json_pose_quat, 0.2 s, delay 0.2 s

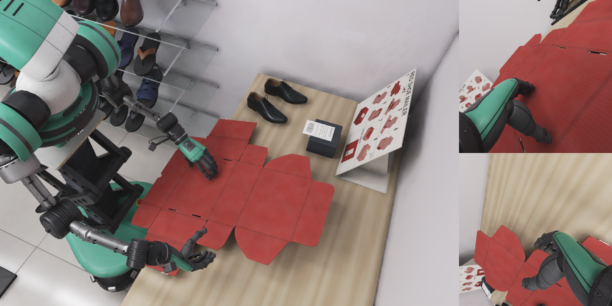R 648 -173 923, 37 91 -19, 40 -34 -85, 76, tips 15 1 124, 21 92 125, 4 92 125, -12 93 122, -28 94 108. L 467 131 798, 33 -1 -94, -88 34 -32, 96, tips 15 13 123, 21 -105 124, 4 -107 125, -13 -107 121, -28 -103 103. Base. Camera 877 -553 1952, -24 56 -80, 92 40 1
{"right": {"position": [0.648, -0.173, 0.923], "rotation": [0.572, -0.769, -0.051, -0.279], "gripper": 0.076, "thumb": [0.015, 0.001, 0.124], "index": [0.021, 0.092, 0.125], "middle": [0.004, 0.092, 0.125], "ring": [-0.012, 0.093, 0.122], "little": [-0.028, 0.094, 0.108]}, "left": {"position": [0.467, 0.131, 0.798], "rotation": [0.137, -0.565, 0.808, -0.099], "gripper": 0.096, "thumb": [0.015, 0.013, 0.123], "index": [0.021, -0.105, 0.124], "middle": [0.004, -0.107, 0.125], "ring": [-0.013, -0.107, 0.121], "little": [-0.028, -0.103, 0.103]}, "base": [0.000, 0.000, 0.000]}

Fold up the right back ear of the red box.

{"right": {"position": [0.654, -0.167, 0.871], "rotation": [0.630, -0.750, -0.010, -0.198], "index": [0.021, 0.092, 0.126], "middle": [0.004, 0.093, 0.125], "little": [-0.028, 0.095, 0.107]}, "left": {"position": [0.468, 0.131, 0.794], "rotation": [0.137, -0.565, 0.807, -0.101], "thumb": [0.017, 0.010, 0.124], "index": [0.021, -0.106, 0.124], "middle": [0.004, -0.106, 0.126], "ring": [-0.013, -0.107, 0.122], "little": [-0.028, -0.105, 0.103]}}
